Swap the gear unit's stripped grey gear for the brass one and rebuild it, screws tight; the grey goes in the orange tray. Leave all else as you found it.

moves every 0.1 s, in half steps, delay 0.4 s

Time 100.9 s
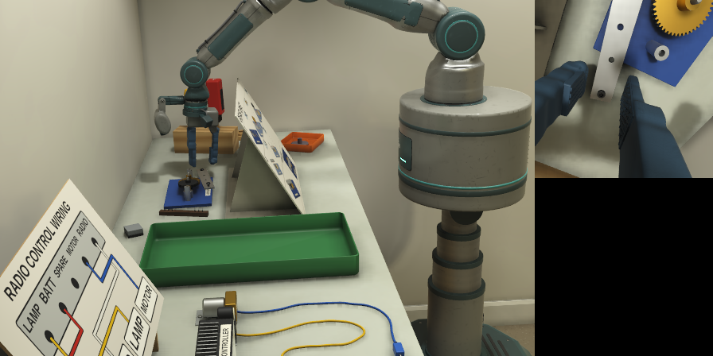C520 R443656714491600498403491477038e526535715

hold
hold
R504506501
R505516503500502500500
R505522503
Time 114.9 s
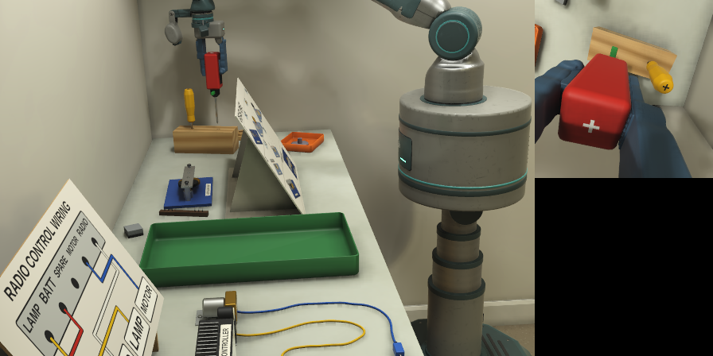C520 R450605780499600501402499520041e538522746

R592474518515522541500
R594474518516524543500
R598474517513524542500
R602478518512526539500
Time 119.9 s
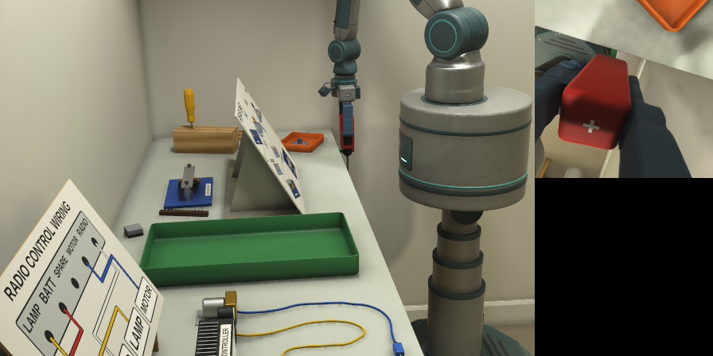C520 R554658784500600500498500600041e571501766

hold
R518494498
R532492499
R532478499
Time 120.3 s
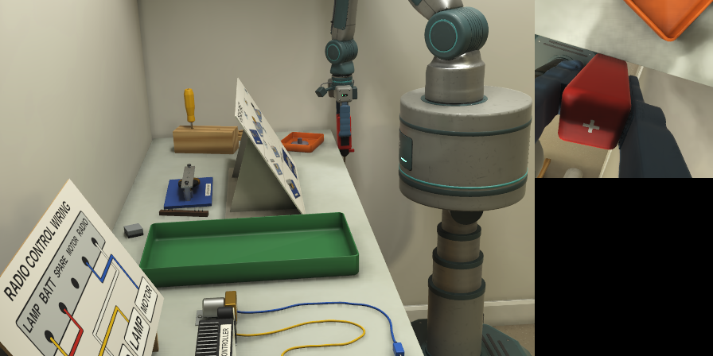C520 R552658785500600500498500600041e570502766

R520458496
R510432498
R504410498
R500398498
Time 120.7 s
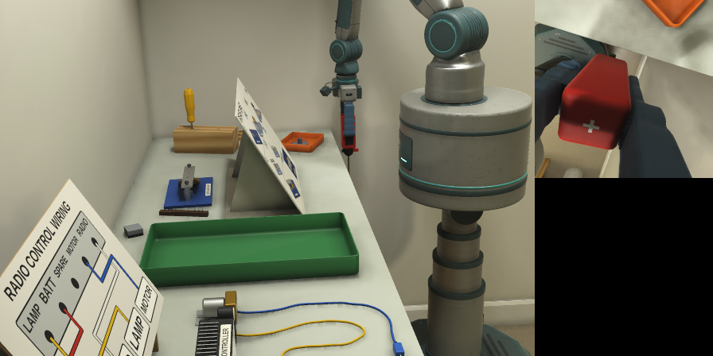C520 R555658785500600500498500600041e572501767

R496394496502500502500
R482396494508496506500
R466400489514492512500
R443414480521488523500
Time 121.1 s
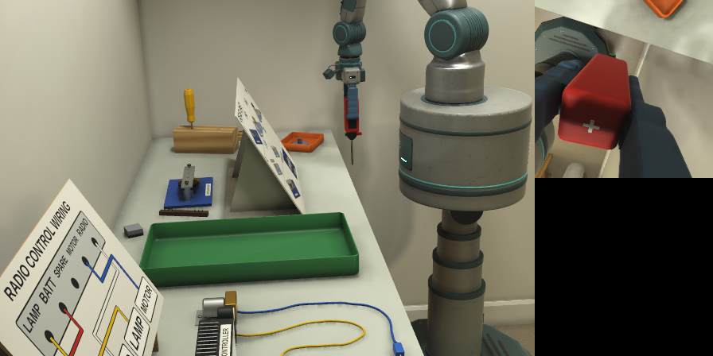C520 R558645785500600500498500600041e581491759

R425430474526486531500
R412446469529482536500
R405456465528480539500
R408454458522482536500
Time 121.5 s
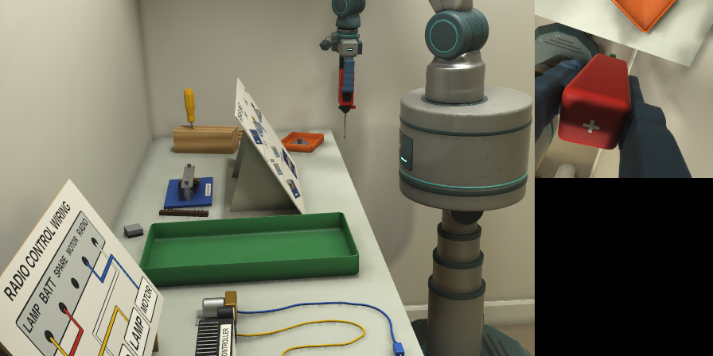C520 R552620783493599508494491599041e593479741

R412448454516484530500
R413442445512484526500
R415438444509482524500
R419434441505482521500
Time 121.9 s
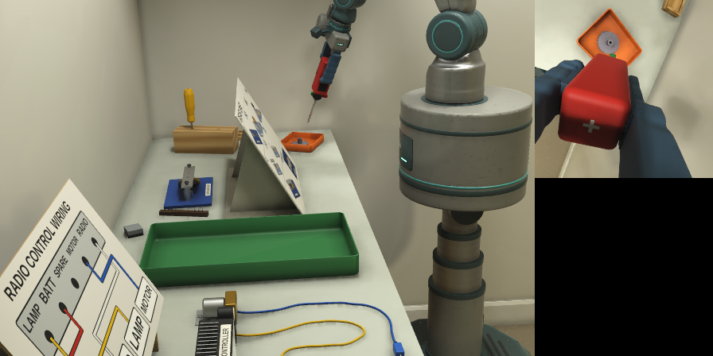C520 R535610777468592524487471595041e600474728

R423432440501484518500
R427432439499484515500
R427434440500486513500
R427440437500486509500
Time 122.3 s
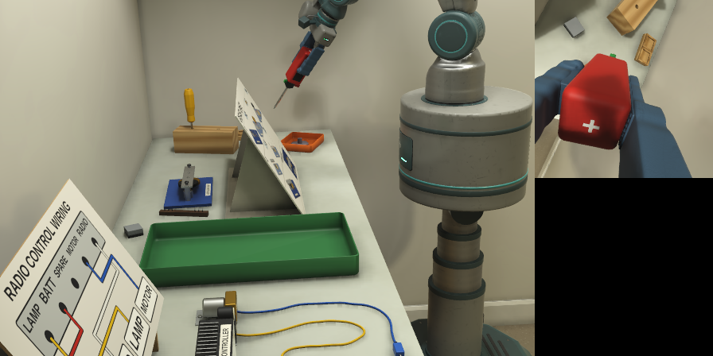C520 R515597766446580528482457589041e604472722

R427446431497484505500
R427456425496484502500
R427466419494484498500
R428478415493484493500
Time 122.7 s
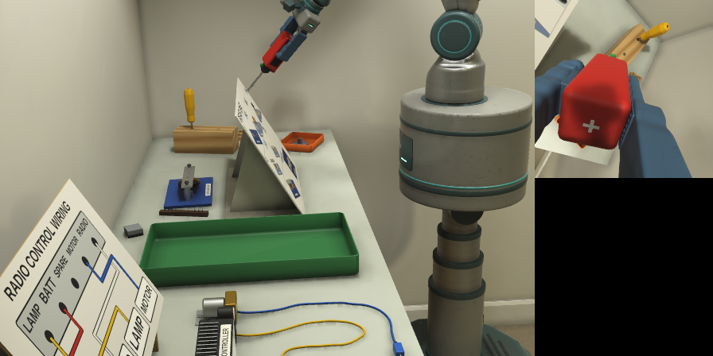C520 R499583754436574522477455586041e607472717

R430488413493484490500
R433502413494486485500
R436510414494486482500
R439518413493488479500
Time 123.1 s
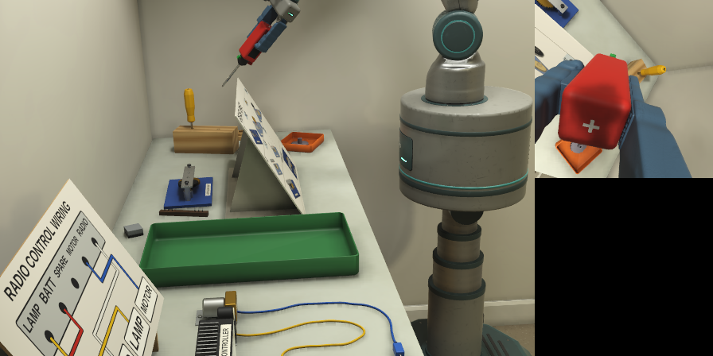C520 R484575738435575512467458585041e604472716

R441524414493488477500
R445532416496488473500
R448536418497488472500
R449540418499490473500
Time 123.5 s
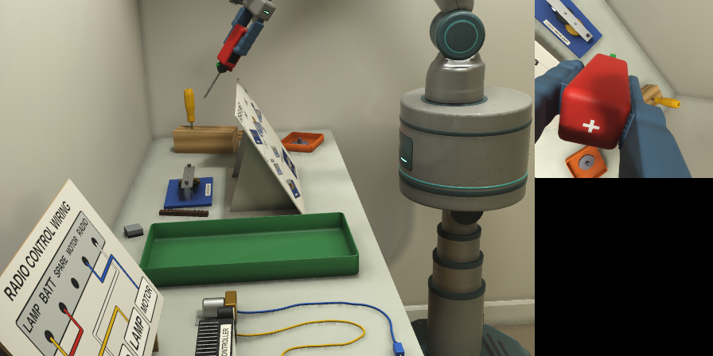C520 R469576719444583502454467582041e590475715

R451540419499490473500
R452540421499490473500
R451540422500490473500
R451542423503490473500
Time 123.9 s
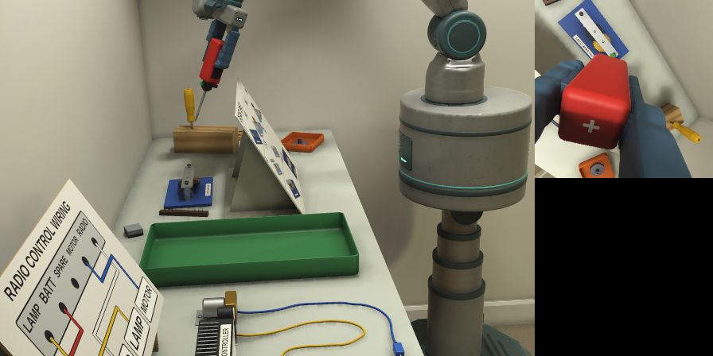C520 R457584701464593497441480578041e571484710

R453546427503490476500
R462548439502492480500
R471546455501494484500
R486536477
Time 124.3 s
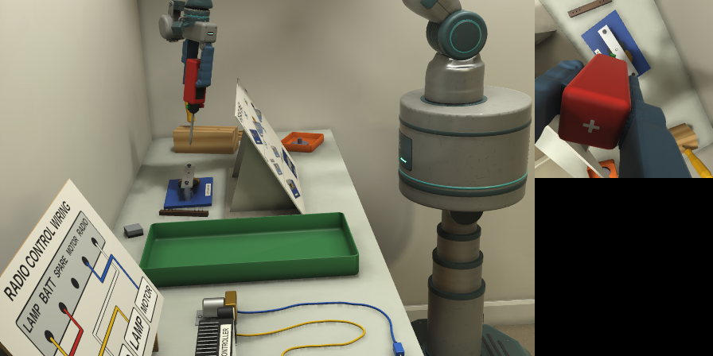C520 R446594683485599496432493573041e549500702

R497526494500500497500
R504508501
R503502503
R503498503
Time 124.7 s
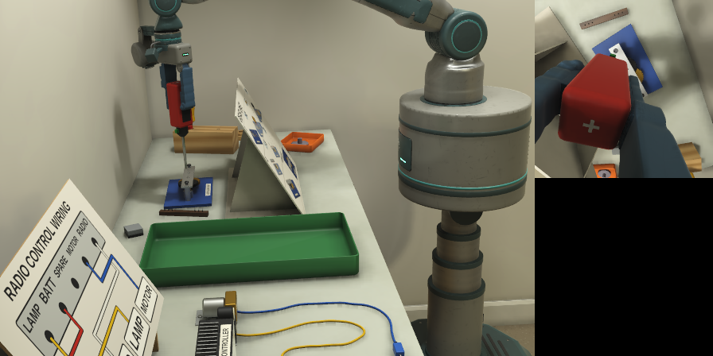C520 R438606671500600498428502569041e532526694

hold
hold
hold
hold
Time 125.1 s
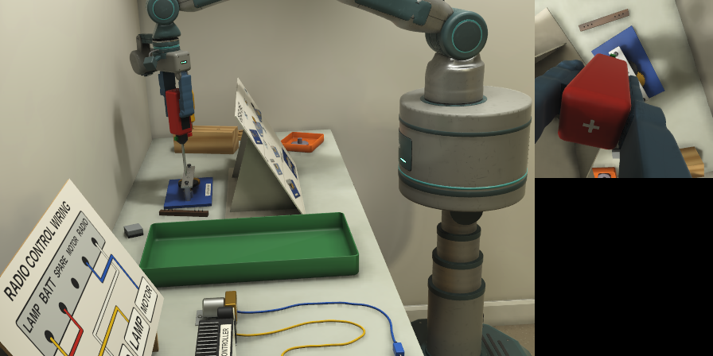C520 R438609670501600498428502569041e530531693

R504496504
R506496506
R506494506
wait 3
R503498503
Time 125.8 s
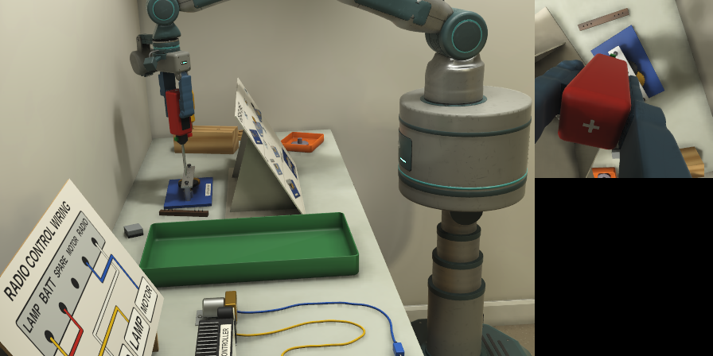C520 R438609671501600498428502569041e530530693

R503502503
R500506503
R501510501
R503510503
R504508501
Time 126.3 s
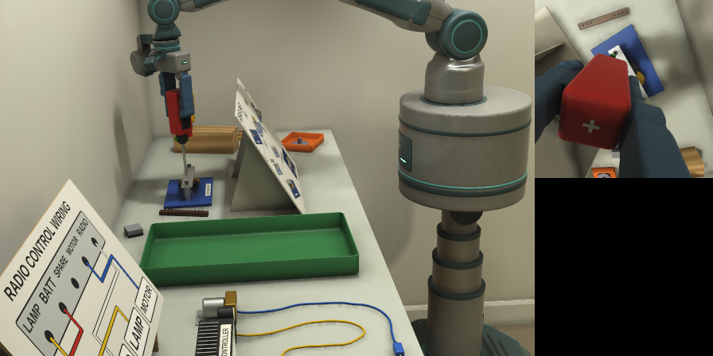C520 R438609671501600498428502569041e530530693

R504508501
R504508501
R504510501
R503512500
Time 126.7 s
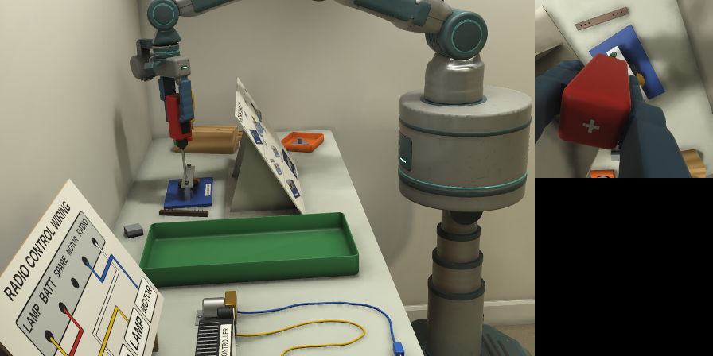C520 R437612671501600498428502569041e529532693

R503514500
R503516500
hold
hold
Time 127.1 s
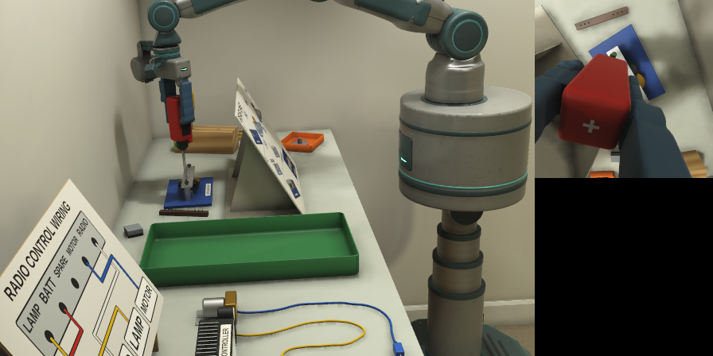C520 R438613671501600498428502569041e529532693

hold
R503516500
hold
hold
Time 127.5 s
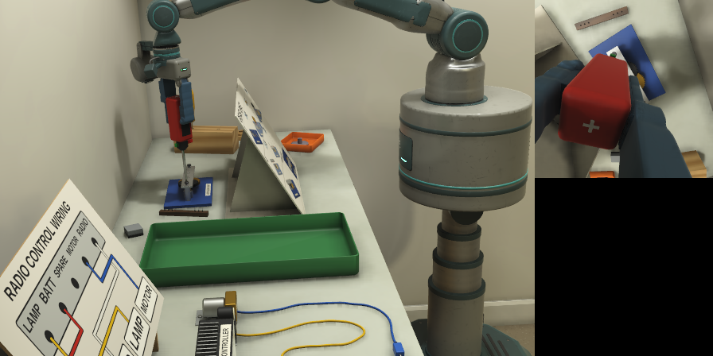C520 R437613671501600498428502569041e528533693

hold
R504516499
hold
hold
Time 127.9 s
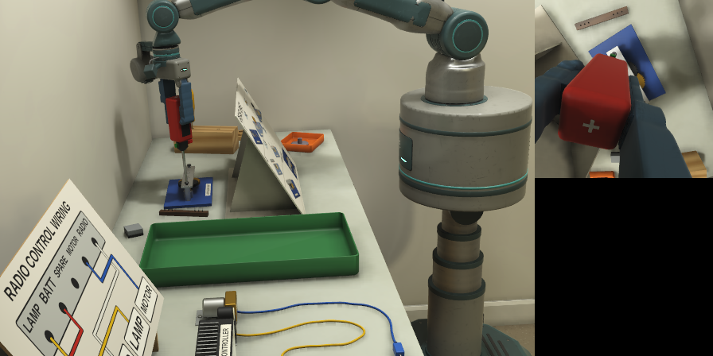C520 R437613671501600498428502569041e528534693

hold
hold
R503516500
hold
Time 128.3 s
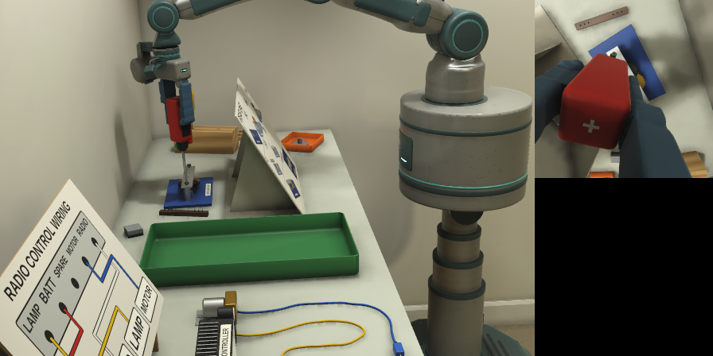C520 R437613671501600498428502569041e528534693

hold
hold
hold
R506516500
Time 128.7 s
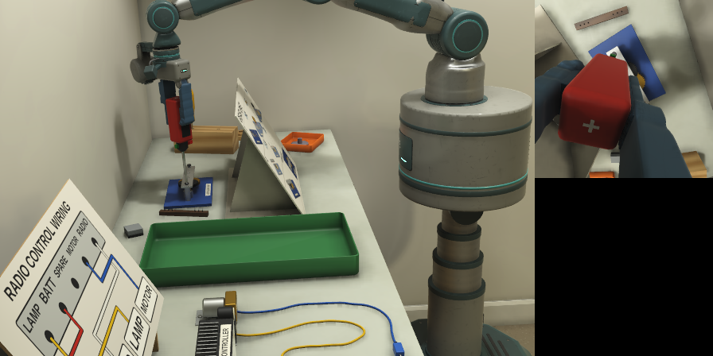C520 R437614671501600498428502569041e528534693

hold
hold
hold
R503514500
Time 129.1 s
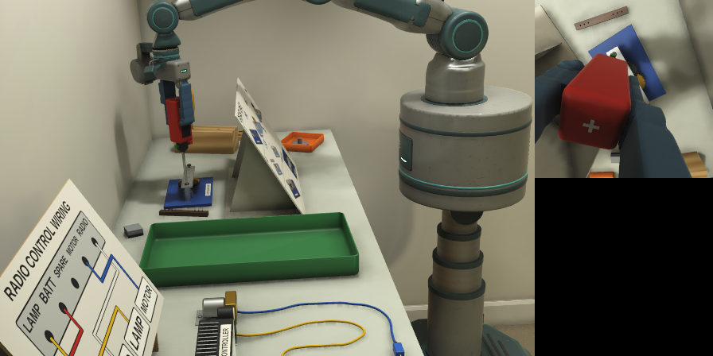C520 R437614671501600498428502569041e528534693

R503516500
hold
hold
hold
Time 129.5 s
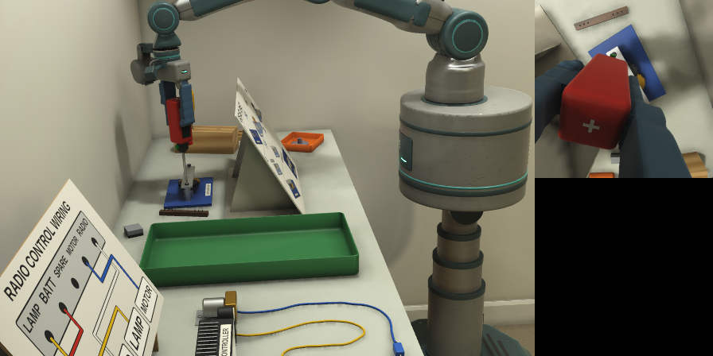C520 R437614671501600498428502569041e528533693

hold
R504516499
hold
hold
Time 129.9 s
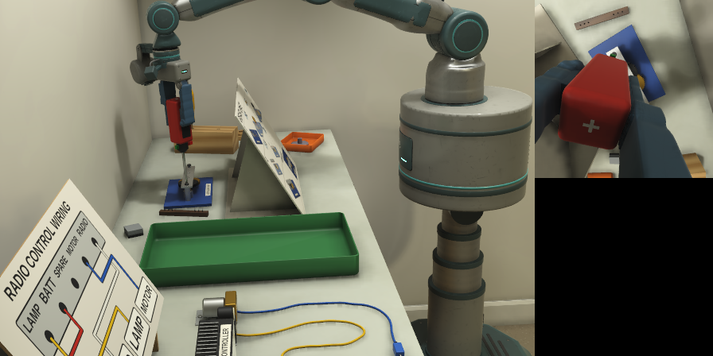C520 R437614671501600498427503568041e528534693

R504516499501504501500
hold
hold
hold
R504502502
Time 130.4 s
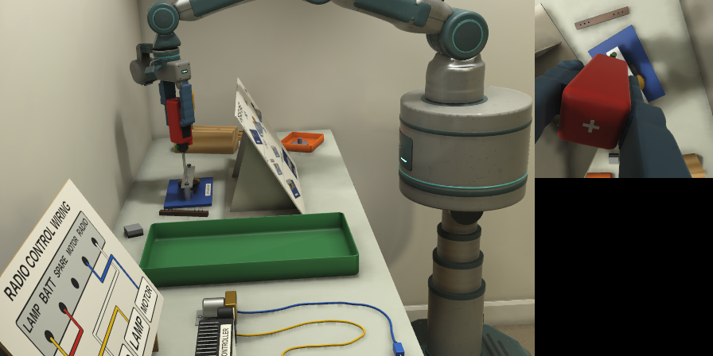C520 R437614671501600498426502568041e528534693

R504488502
R504474502
R504458502
R505448509
R507460519
R501484544
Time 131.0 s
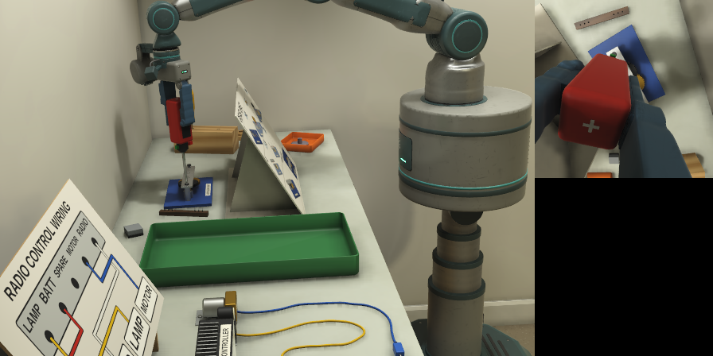C520 R437614671501600498427502568041e529533693

R497492566
R500496589
R499496600
R499498598
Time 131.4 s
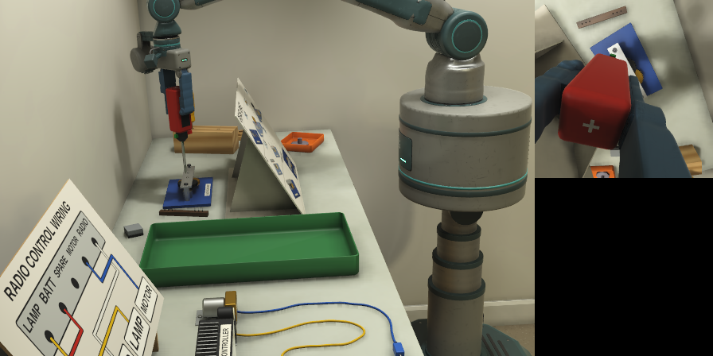C520 R438607673500600498428501569041e530529694

R500498586
R500502561
R501504535
R503502514
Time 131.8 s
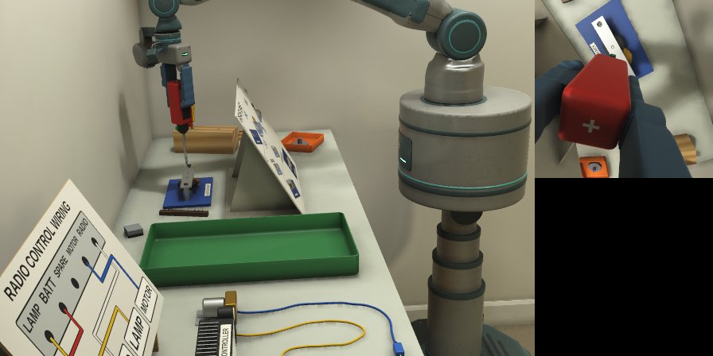C520 R436607690501600498428502569041e530527703

R504498504
R504496501
hold
hold
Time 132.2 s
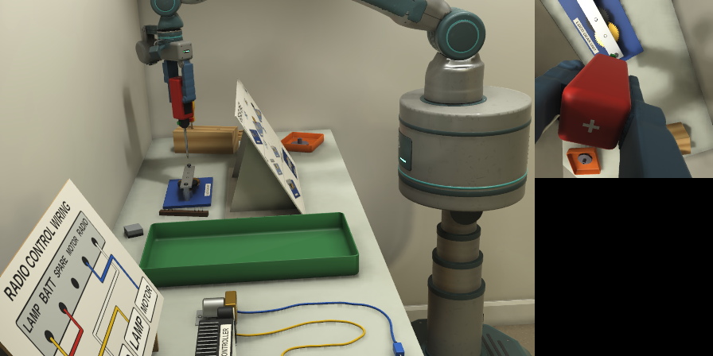C520 R435608704501600498428502569041e529527710

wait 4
R503496497
hold
hold
R504494501
R504496501
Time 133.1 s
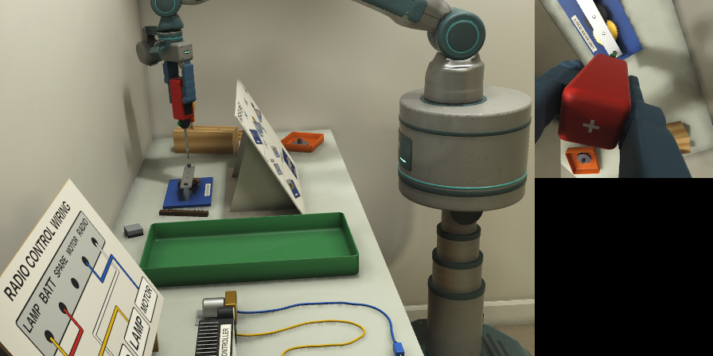C520 R435608705501600498428501569041e529527710

R506500500
R506506500
R506508500
R506510500
R506510500
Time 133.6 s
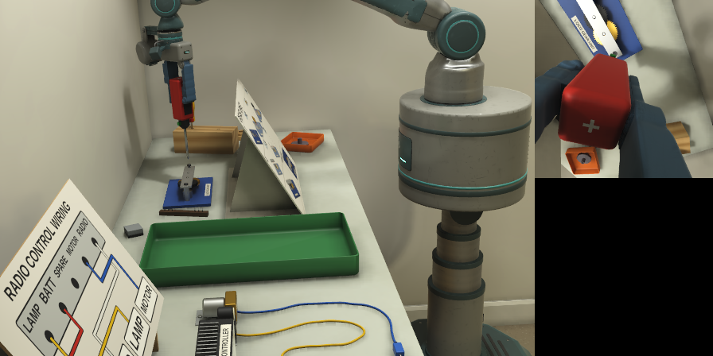C520 R435608705501600498428501569041e529527710

R503510500
R503508500
R503510500
R503514500
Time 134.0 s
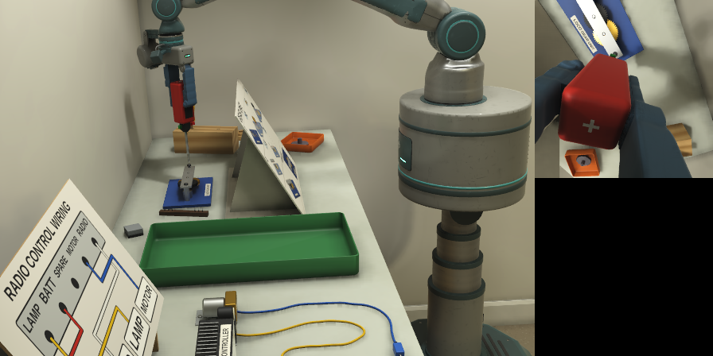C520 R436611705501600498428501569041e529527710

R503516500
hold
R506518500
hold
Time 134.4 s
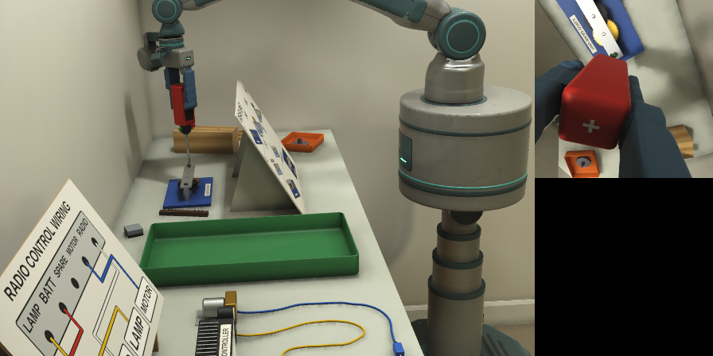C520 R436612705501600498428502569041e529528710

hold
hold
hold
R506514500
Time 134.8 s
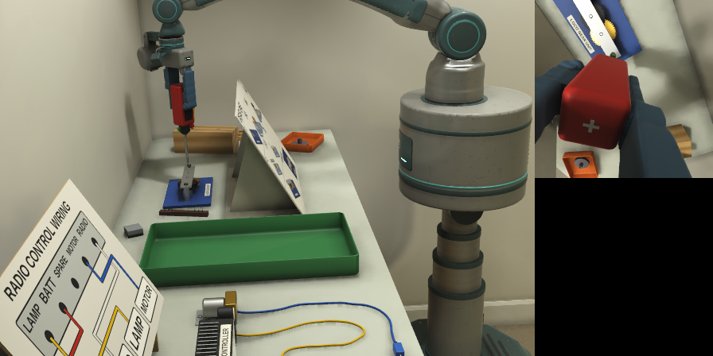C520 R435612705500600499428500569041e529528710

hold
R506516494
hold
hold
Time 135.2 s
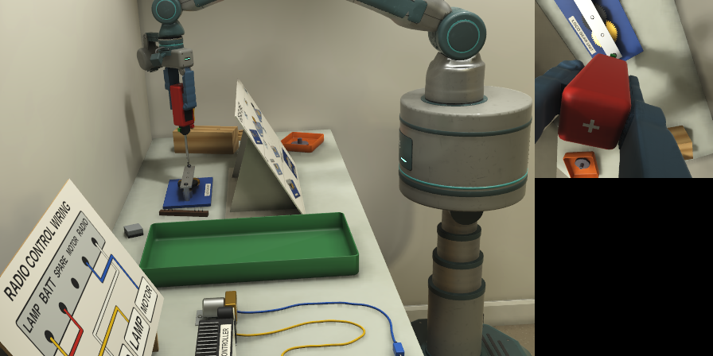C520 R435613705500600498428502569041e529528710

R507516499
hold
R504516496
hold
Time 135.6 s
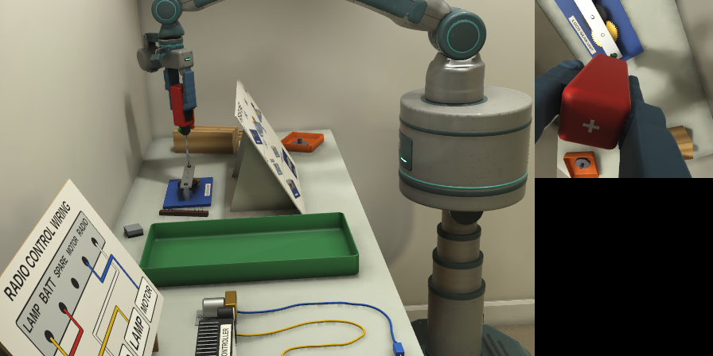C520 R435613705500600498428501569041e529528710

R507516499
hold
hold
R504516499
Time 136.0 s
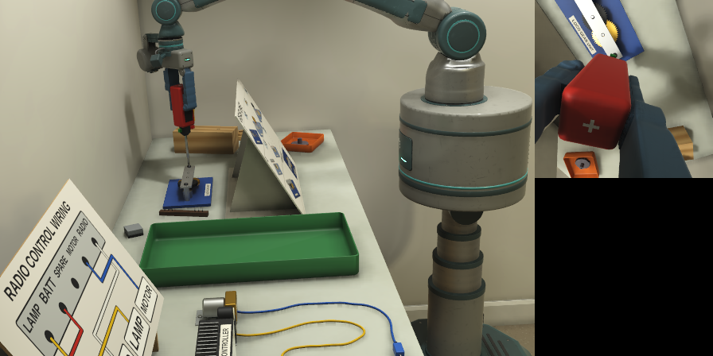C520 R435613705500600498428501569041e529528710

hold
R507516496
hold
hold
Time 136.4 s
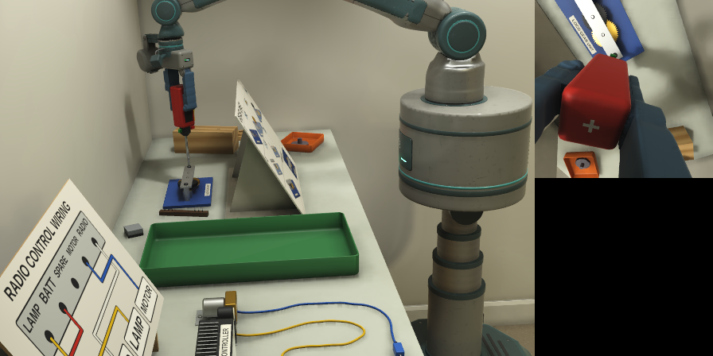C520 R435613705500600498428501569041e528529710

hold
R503516500
hold
hold
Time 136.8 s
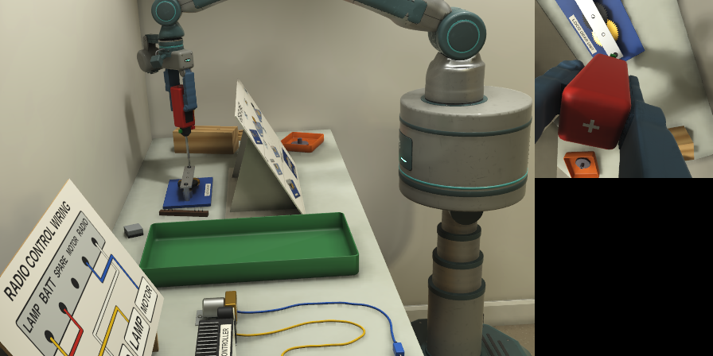C520 R436614705501600498428502569041e528529710

hold
hold
hold
hold
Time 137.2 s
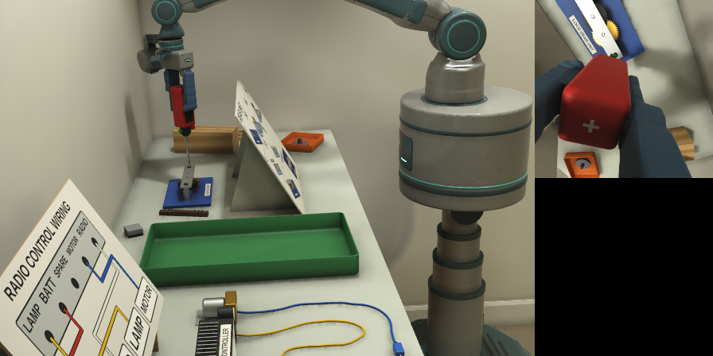C520 R436614705501600498428502569041e528529710

hold
hold
hold
hold
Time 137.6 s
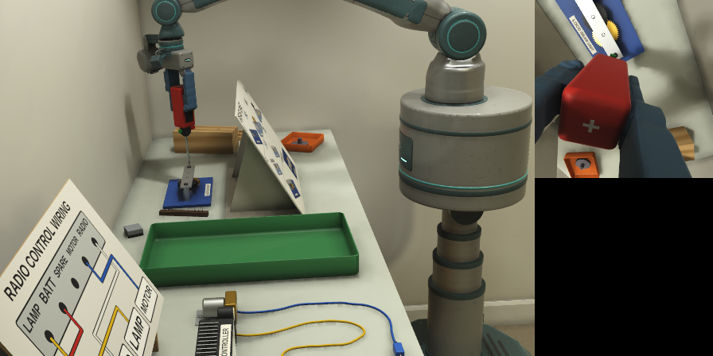C520 R436614705501600498428502569041e528529710

R506514500
hold
hold
hold
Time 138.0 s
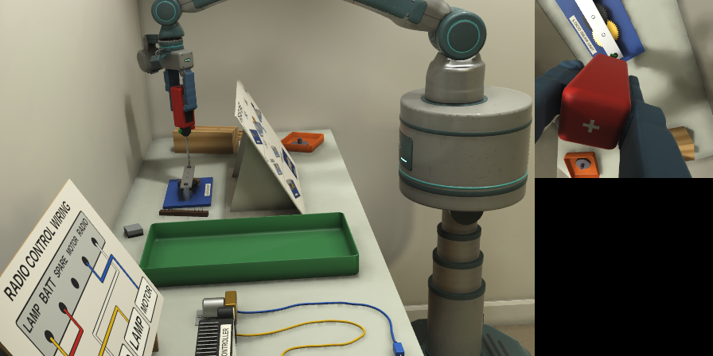C520 R436614705501600498428502569041e528529710

hold
R503516500
hold
hold
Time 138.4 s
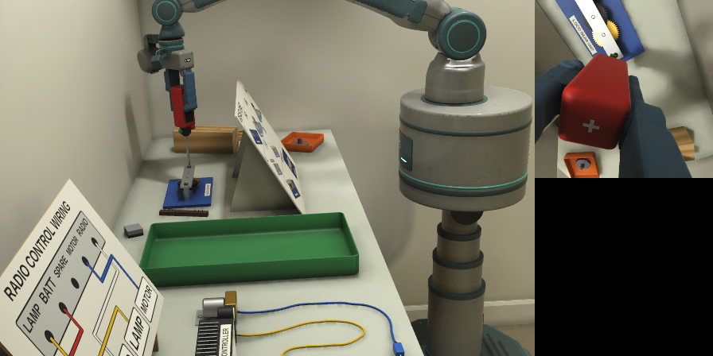C520 R436614705501600498428502569041e528529710

R506516500
hold
hold
hold
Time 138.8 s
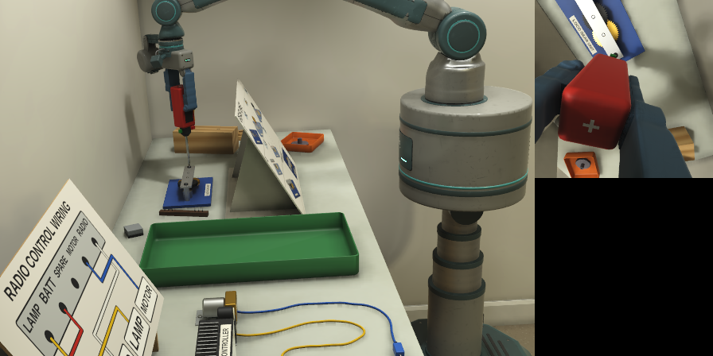C520 R436614705501600498428502569041e528529710

hold
hold
hold
hold
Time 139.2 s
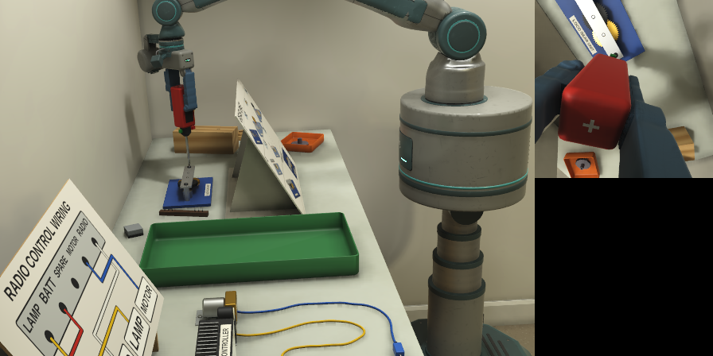C520 R436614705501600498428502569041e528529710

hold
hold
hold
hold
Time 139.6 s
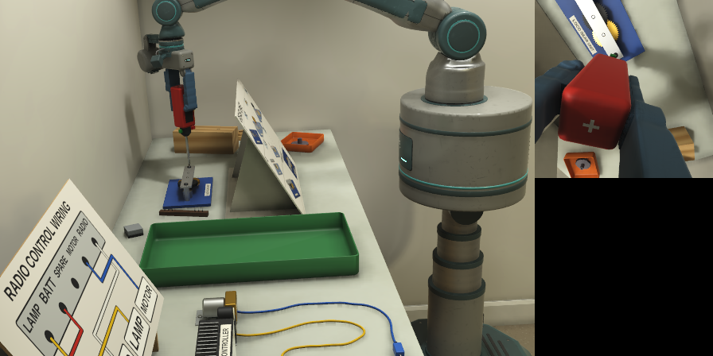C520 R436614705501600498428502569041e528529710

hold
hold
hold
hold
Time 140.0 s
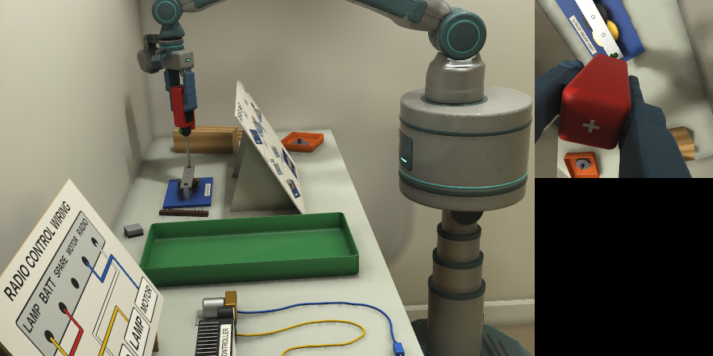C520 R436614705501600498428502569041e528529710

hold
hold
hold
hold
